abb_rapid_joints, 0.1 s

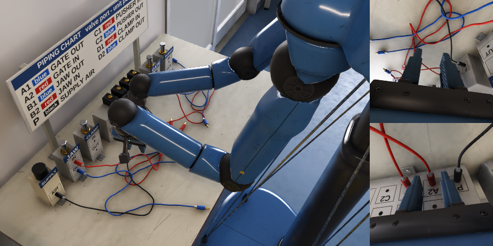R joints -34 32 50 -12 -66 37, 598 82 60, 34 0 -94, 0 100 0, 34. L joints 7 4 106 17 -107 -77, 468 202 141, 7 -27 -96, 97 25 0, 34. Torso joints 715. Base. Camera 42 733 1030, 29 -59 -76, -87 -49 4
T_ROB_R: MoveAbsJ [-34.0,31.8,50.2,-12.2,-65.7,37.3], vmax, fine, tool0;
T_ROB_R: g_MoveTo 34.2;
T_ROB_L: MoveAbsJ [7.2,4.3,106.0,17.0,-107.4,-77.0], vmax, fine, tool0;
T_ROB_L: g_MoveTo 34.2;
Set_torso [714.9];
Set_base [0.0,0.0,0.0];

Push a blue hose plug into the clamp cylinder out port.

T_ROB_R: MoveAbsJ [-34.1,26.3,64.5,-11.6,-74.3,35.4], vmax, fine, tool0;
T_ROB_L: MoveAbsJ [3.5,3.3,105.6,18.0,-108.9,-87.1], vmax, fine, tool0;
Set_base [0.2,0.0,0.0];
